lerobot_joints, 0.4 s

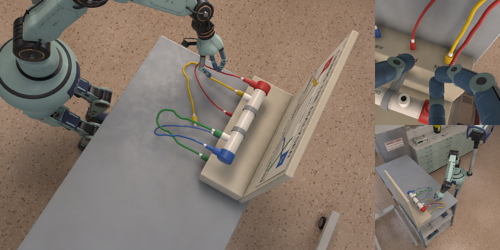R joints -15 26 87 -38 46 -16, 607 56 173, 39 -32 -86, 59 81 -3, 19, tips 0 -37 146, 5 2 144, -8 4 147. Torso joints 256. Base. Camera 518 -580 1393, 2 31 -95, 98 16 7
{"j1.pos": -14.9, "j2.pos": 25.8, "j3.pos": 87.0, "j4.pos": -37.7, "j5.pos": 46.2, "j6.pos": -16.4, "grip.pos": 13, "thumb_x.pos": 0.0, "thumb_y.pos": -37.3, "thumb_z.pos": 146.4, "index_x.pos": 5.4, "index_y.pos": 2.2, "index_z.pos": 144.5, "middle_x.pos": -8.4, "middle_y.pos": 3.8, "middle_z.pos": 147.3, "t1.pos": 256.5, "forward.pos": 0.0, "left.pos": 0.0, "turn_left.pos": 0.0}

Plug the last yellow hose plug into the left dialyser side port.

{"j1.pos": -9.7, "j2.pos": 25.8, "j3.pos": 90.6, "j4.pos": -37.7, "j5.pos": 45.6, "j6.pos": -3.4, "grip.pos": 12, "thumb_x.pos": 0.0, "thumb_y.pos": -36.7, "thumb_z.pos": 146.5, "index_x.pos": 4.2, "index_y.pos": 1.9, "index_z.pos": 143.9, "middle_x.pos": -6.8, "middle_y.pos": 3.2, "middle_z.pos": 146.9, "t1.pos": 256.4, "forward.pos": 0.2, "left.pos": 0.0, "turn_left.pos": 0.0}
